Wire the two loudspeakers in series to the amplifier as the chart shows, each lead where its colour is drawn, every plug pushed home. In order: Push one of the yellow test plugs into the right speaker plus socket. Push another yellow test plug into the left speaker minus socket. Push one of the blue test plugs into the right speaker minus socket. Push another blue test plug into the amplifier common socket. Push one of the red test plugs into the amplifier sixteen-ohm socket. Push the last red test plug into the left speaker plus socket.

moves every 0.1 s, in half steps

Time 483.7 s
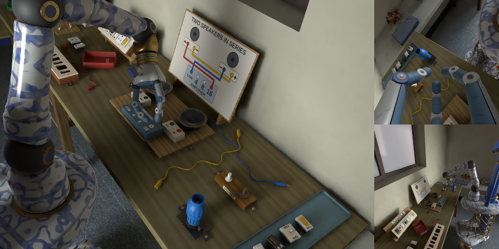C540 R494646433516569429448567553023t500480647i517509646m483509646e433567423

R510544498504538490500
R510546498504536488500
R511548495502538488500e521526546
R511550495502538488500
R508552494502538488500
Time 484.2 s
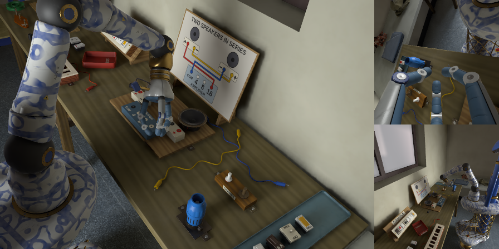C540 R496658432498569428477570568023t500480647i517510646m483510646e440573435

R508556493500538489500
R506558493500538489500
R506562493497538488500
R505562491497536488500
R504568490498536490500
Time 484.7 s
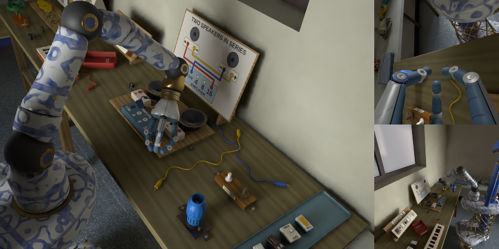C540 R497675430481569430508572569023t500480647i517510646m483510646e449583445

R502572488496536491500
R501572491496532491500
R500568494497528493500
R498554494498520494500
R498536496498510496500
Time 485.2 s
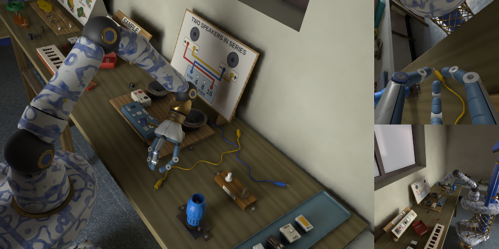C540 R497691428468568433529574561023t500480647i517510646m483510646e458595452

R499518498501504497500
R500506500502502499500
hold
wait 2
R501500497
R503500492501500497500
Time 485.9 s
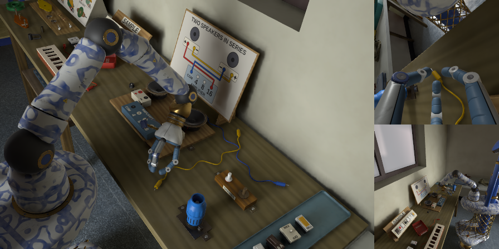C540 R497693428468568434530573561023t500480647i517510646m483510646e459596452

R504500490
R503500490501498497500
R503502490501498497500
R503502490
R504504490
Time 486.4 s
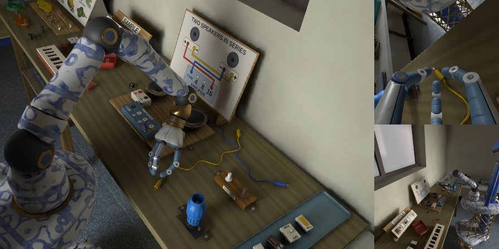C540 R498693425470570435531572562023t500480647i517510646m483510646e459595451

R504504490
R503504490
R503504492e500504504
R503506492
R503506492501500502500
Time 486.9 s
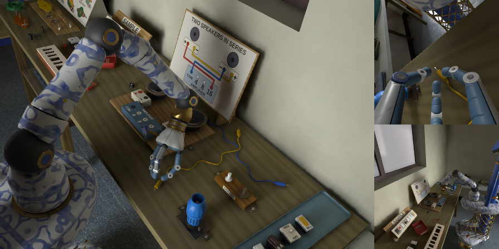C540 R499695423470570435531572562023t500480647i517510646m483510646e460596452

R503508492
R502508495499502503500
R501510497
R501510497499500503500
R501508497
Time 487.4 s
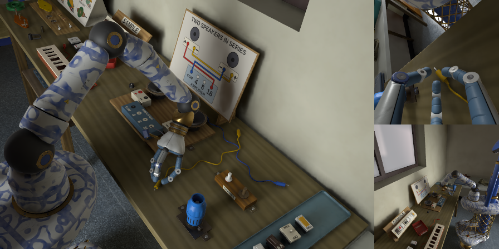C540 R499697422468568435530573561023t500480647i517510646m483510646e462598452

R500508500
R500508500
R500506500
R500506500
R500506500
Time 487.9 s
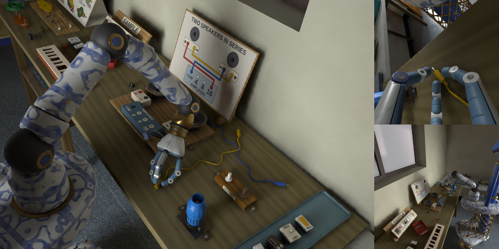C540 R499699422468568435530573562023t500480647i517510646m483510646e463599452

R500506500
R500506500
R500508500
R500500500
hold
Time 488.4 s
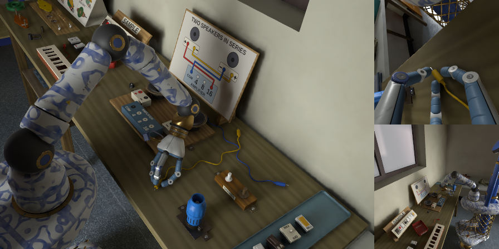C540 R500700422468568435530573562022t500480647i517508646m483508646e463600453

Rm500503501
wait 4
R500502500m499502500
R500504500
hold
Rm499503501
Ri501502501
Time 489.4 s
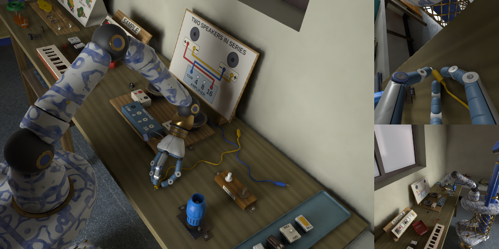C540 R500700422468568435530573562022t500480647i517508646m483508646e463600453

Rm499504502
Rt500508500i493497501m507497501
Ri488495496m512495496
Rm510496495
Rm508497496
Rm507499497
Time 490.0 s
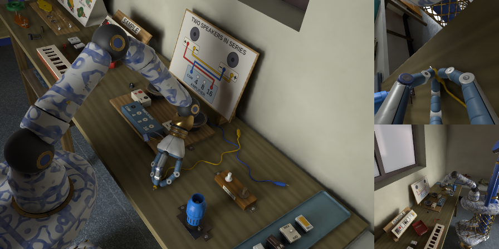C540 R499700422468568435530573562009t500488647i512505645m488505645e463600453

R500500500i493499497
hold
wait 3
Ri486495493m514495493
hold
Rt500501499
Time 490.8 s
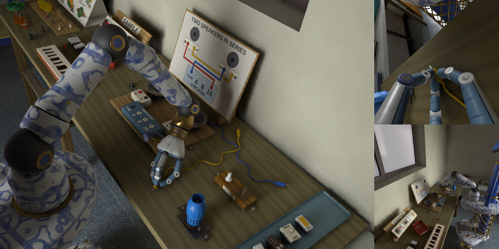C540 R499701422468568435530573562008t500487647i511503645m488503645e463600453

Rt500502499m513497494
Rt500503499i487497493m513498494
Rt500504498
hold
hold
hold
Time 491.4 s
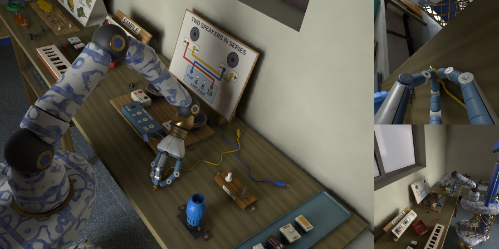C540 R499701422468568435530573562007t500489646i511503645m488503645e463600453

R500490500
R500480500503500497500
R498468501509500490500
R499460503513500484500
R500458504517500478500
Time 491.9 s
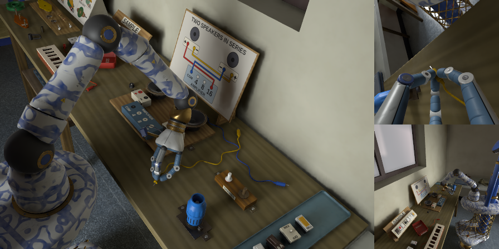C540 R500694422474575440536566566007t500489646i511503645m488503645e459593449

R500456506521500472500
R499456509524502469500
R500456511526502470500
R502456514526502470500
R503458518525502470500
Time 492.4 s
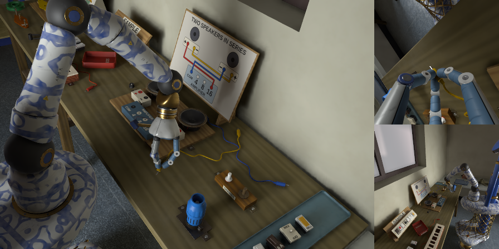C540 R500683426497591459551537578007t500489646i511503645m488503645e445575435

R504460524525502472500
R506460530527502472500
R507462534529504471500
R509466537530504473500
R509472542529504475500
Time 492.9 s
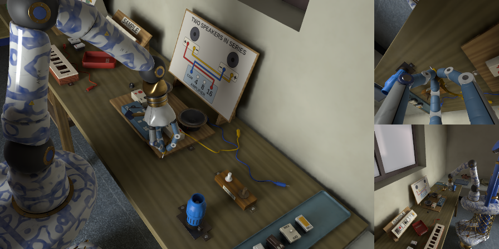C540 R503674435520597483559502581007t500489646i511503645m488503645e434565417

R510476546529504475500
R510480552531504474500
R513484557533506476500
R513488559534506477500
R515490563535506479500
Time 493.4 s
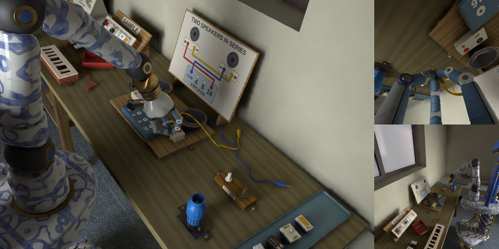C540 R507669450540591508559467574007t500489646i511503645m488503645e430562408

R516494571535506481500
R517502577536506483500
R518516581538506487500
R518528577537506491500
R518544560531506496500
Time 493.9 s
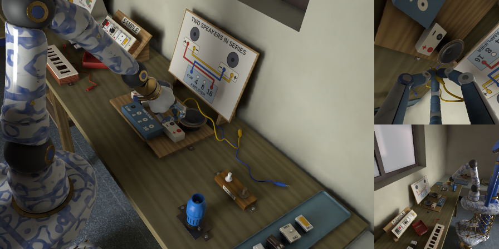C540 R512673471552579533558440555007t500489646i511503645m488503645e431564417

R512552540523504499500
R506544519
R500532506506500500500
R500518500
hold
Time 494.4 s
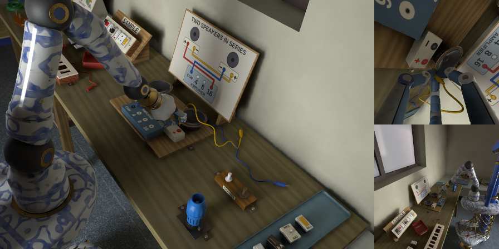C540 R513681475553576538558435549007t500489646i511503645m488503645e438568425

hold
hold
hold
hold
hold
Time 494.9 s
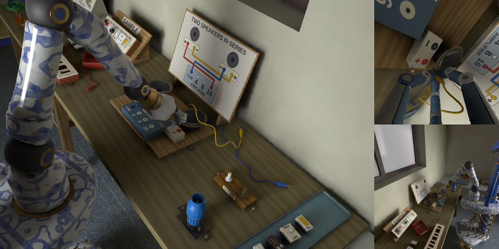C540 R513681475552576538558435549007t500489646i511503645m488503645e438568425

hold
hold
R499502498
R499506498
R500508496503500501500
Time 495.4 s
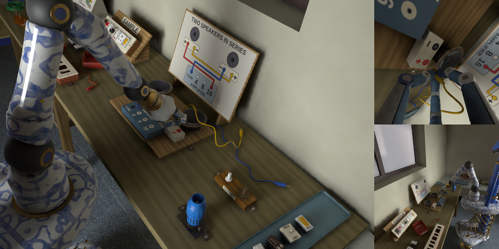C540 R513682475552576539558435549007t500489646i511503645m488503645e439569425

R500508496
R500508496503500501500
R499508498
R499508498501500502500
R500508500
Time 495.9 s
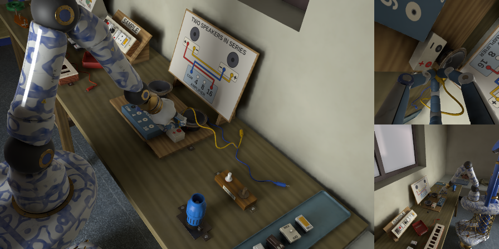C540 R513684474551576540559435548007t500489646i511503645m488503645e441569426

R500508500
R500508500
R500510500
R500510500
R500508500
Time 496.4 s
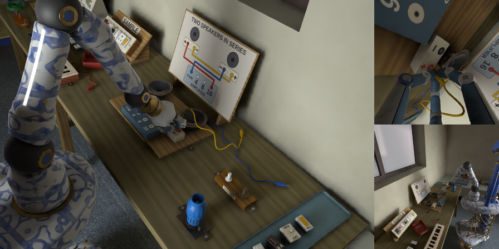C540 R513686474551576540559435548007t500489646i511503645m488504645e442570428

R499508498
R500510500499500503500
R500512500497500503500
R500510500495500504500
R500512500
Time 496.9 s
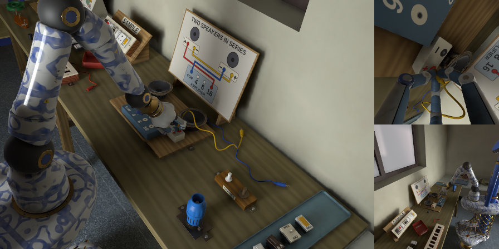C540 R513688474550578538561437549006t500490645i511504645m488505645e443571428

R500514500497500503500
R500514500
R500512500499500503500t500497502m511498495
R500514500
R500512500
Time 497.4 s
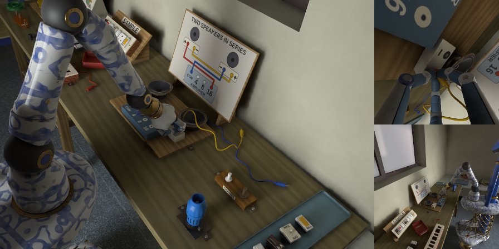C540 R512690474549578538561438549005t500490646i510503644m490504644e445572429

hold
Rt500496502
Rt500494502
Rt500498501i491498496m508498497
R501504502t500499500i497499499m503499499
R501500502497500503500i501500500m499500500
R502494504493500509500t500498500i501501500m499501500
R502486506486500519500t500497500i502502500m498502500
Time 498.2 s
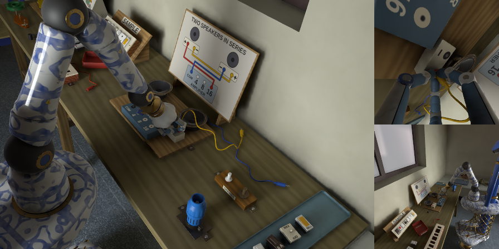C540 R512690474545582535564443551008t500489646i512503644m488503645e445571428

R505482507481500523500t500497500i503502500m498503500
R509478505480500525500t500493501i505504501m495505501
R507478506480498525500t500493500i506505501m494507501
R504478505481498527500t500494501i504505502
R502480506482500525500m498502501
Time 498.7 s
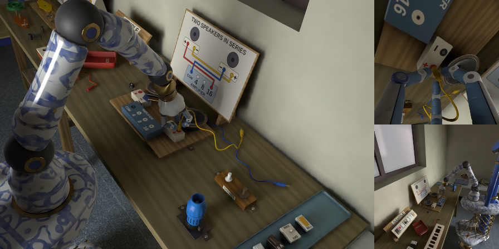C540 R513684475525595519574468559025t500480646i518509646m481511646e455571418

R502484506483500522500m501500501
R502490504490500513500
R500498500496500506500m501500500
hold
hold
Rt500503500i498499500m502499500
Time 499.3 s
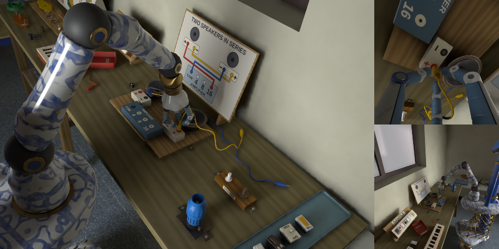C540 R513683475517598513576479561025t500480647i518510646m482510646e459573418

R503504501t500506500i496498500m504498500
R503506501i496498500m504498500
R503506501t500506500i496498500m504497500
R500502500t500505500i496498500m504497500
Rt500505500i496498500m504497500
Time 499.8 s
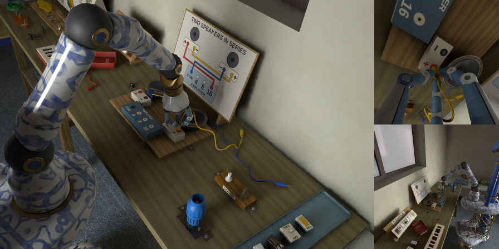C540 R514684475517598513576479561012t500488647i513507647m487507647e459574419

Rt500506500i496498500m504498500
Rt500506500i495498500m501500500
Rt500500499i495498500
Rt500501499i499499500m502498499
R499502498t500512494i489493493m514491492
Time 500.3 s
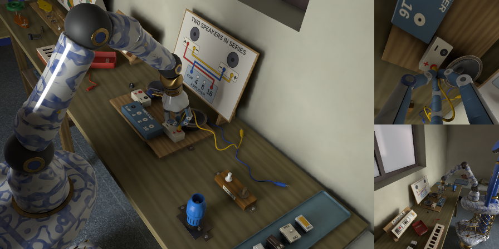C540 R513684475517598513576479561006t500491647i509505647m488507647e459574419

R499506498t500519490i481489486m522487485
R499508498t500516491i483490487m519489487
R500512500t500509495i487493491m515491491
R502518499i485492490m516491490
R502520499t500509495i484491489m517490489
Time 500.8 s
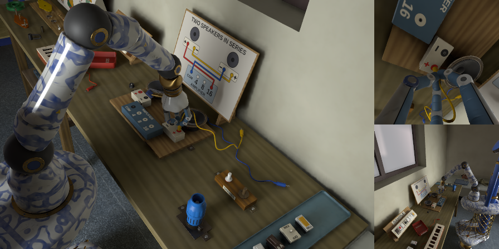C540 R513684475518598513576478561000t500498644i508504646m490506646e459574419

R502524499t500507496i486492491m516490491
R503526501m515491491
R503502501m516491490
Rt500508496i484491490m517490490
R503502503t500509495i483491489m518490489
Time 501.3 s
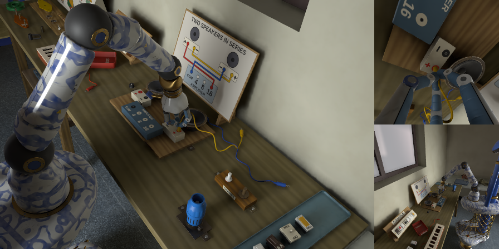C540 R513685474517598513576479561000t500498644i508504646m490505646e459574419

Rt500510494i482491488m519490488
Rt500511494i481490487m520489487
Rt500512493i480490486m521489486
R500500500t500513492i479489485m522488485
Rt500514491i478489484m522488484
Ri477488483m523487483
Rt500515490i476487482m524486482
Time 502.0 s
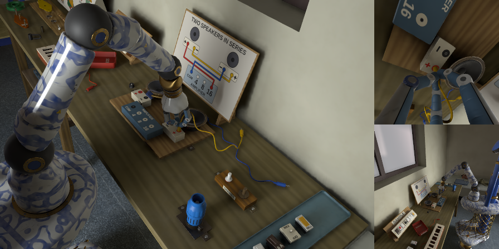C540 R513685474517598513576479561000t500498644i508504646m490505646e459574419

Ri476487481m525486481
Rt500511492i480489485m521488485
Rt500498499i493497494m508496494
Rt500485502i506504499m496503499
Rt500483503i509507501m492505501
Rt500484503i510508502m492506501
Rt500494501i506504502
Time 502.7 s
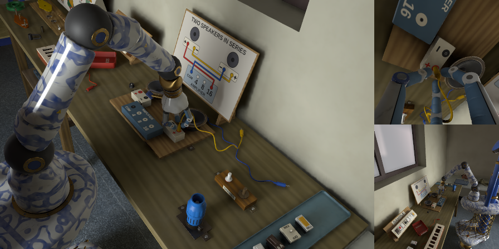C540 R513685474517598513576479561020t500481647i516509646m484509646e459574419

Ri502501500m498502500
hold
Rt500501500m501500500
hold
R501494502
R503486501
R503470501
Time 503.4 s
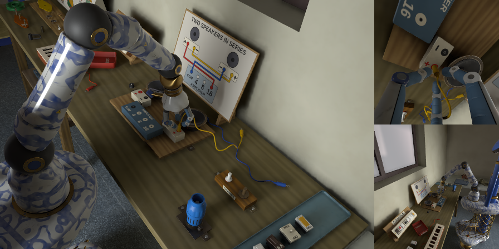C540 R513683475517598513576479561024t500480647i517510646m483510646e459574419

R504450500
R511428500506500500500
R521414498514502498500
R539410499523504499500
R558416500529506501500
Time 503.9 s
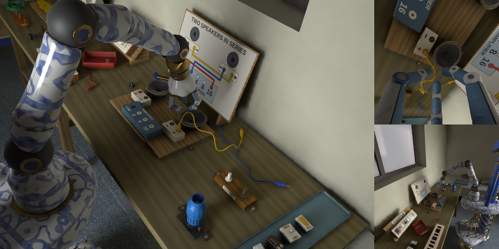C540 R519663475518595524577471556024t500480647i517510646m483510646e454569411

R582440501533506502500
R598468501534506503500
R607496504533508506500
R608518505531506507500
R602540506532506509500
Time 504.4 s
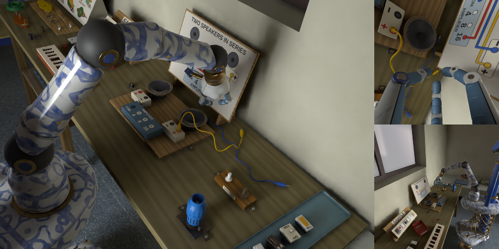C540 R545659477515586549582461542024t500480647i518510646m483510646e468576405

R594554509530506509500
R583568512529504512500
R573582514527504513500
R562590514526504515500
R552594516522502517500
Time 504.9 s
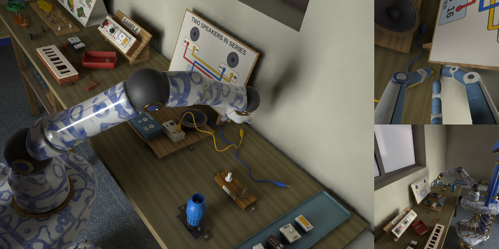C540 R564678480507573568588464530024t500480647i518510646m483510646e492599401

R539586516519502516500
R528574515513502512500
R515554509507502508500
R507534508
R503518503
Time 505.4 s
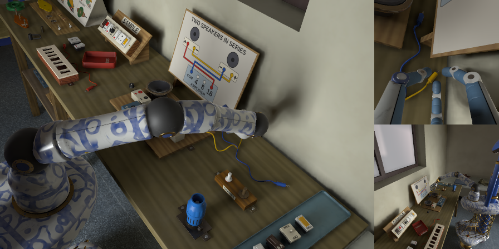C540 R570692483502568573591469527024t500480647i518510646m483510646e502619402

hold
R500502500
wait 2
R500500500
R503500501
R506504504
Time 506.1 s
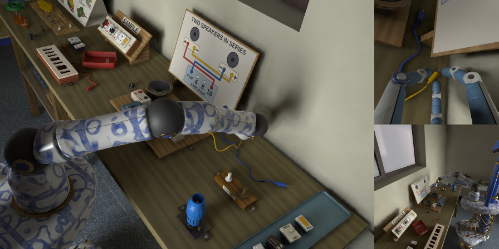C540 R570693483502568573591469527024t500480647i518510646m483510646e502620403

R509508505502500499500
R510514504
R510518504
R509522505
R508522503
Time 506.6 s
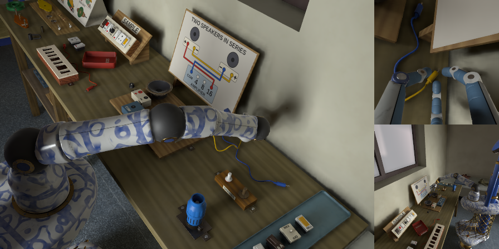C540 R573697485502567574591468527024t500480647i518510646m483510646e503626405

R504520500498500501500
R503518501
R501514502
R500508500
R500506500
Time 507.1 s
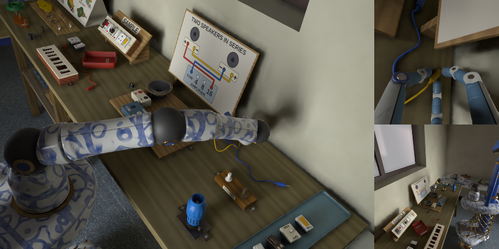C540 R573700485502568573591469527023t500481647i518510646m484511646e504629406

Rt500499500m498499500
hold
Rm497498501
Rt500502501i497499501m502497501
Rt500512499i493496501m510492496
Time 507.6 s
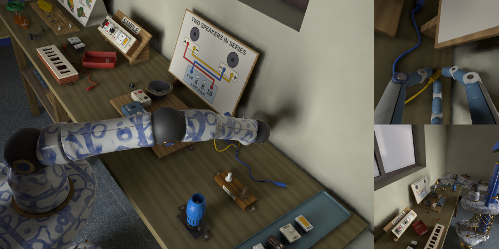C540 R573700485502568573591469527019t500483646i516510647m486510646e504629406

R500504500500498500500i493496500m509493496
hold
Rt500504499m505493497
hold
hold
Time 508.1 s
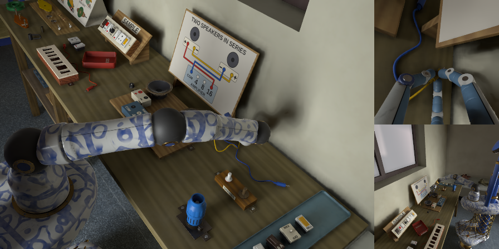C540 R573701485501568573591469528009t500488647i510506647m489509646e504630406

hold
R499502503
Rm505493497
hold
hold
Rt500514494m510491495
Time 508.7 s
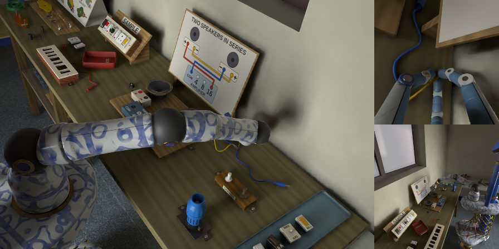C540 R573701485501568573591469528009t500488647i510506647m489509646e504630406

Rt500517492m511490493
hold
Rt500512494m510486492
hold
Rt500510495m510484492
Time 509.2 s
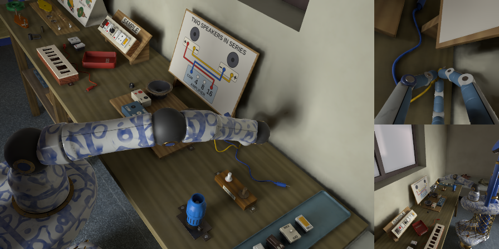C540 R573701485501568573591469528007t500493646i510506647m490513646e504630406

hold
hold
hold
R497490497
R493480494499500498500
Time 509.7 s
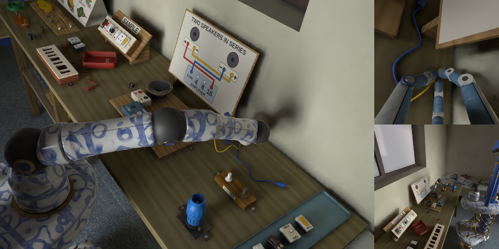C540 R573700485501568573591469528007t500492646i510506647m490512646e504629406

R488462492499496492500
R483448490498490486500
R477432486496484480500
R472424485494480474500
R468418485494478470500
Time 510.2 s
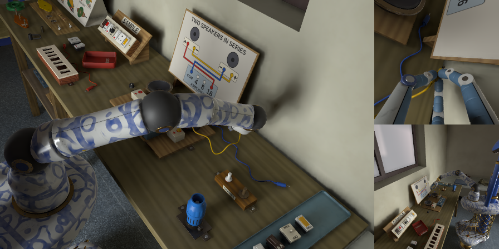C540 R567684481505570571580454539007t500492646i510506647m490512646e499613400

R466418486493478468500
R465416488492478471500
R463416489492476471500
R462418492492476471500
R460420493492476471500
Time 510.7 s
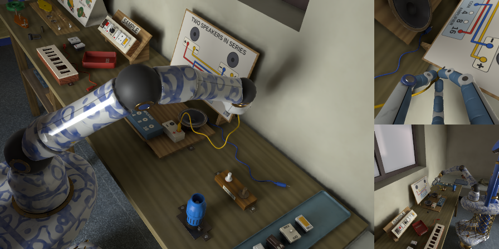C540 R558663478511572569555438556007t500492646i510506647m490512646e488593394

R455422497490476470500e450444484
R452422500490476471500e446446485
R451424501490476471500
R448426504490476471500
R444430510490476471500
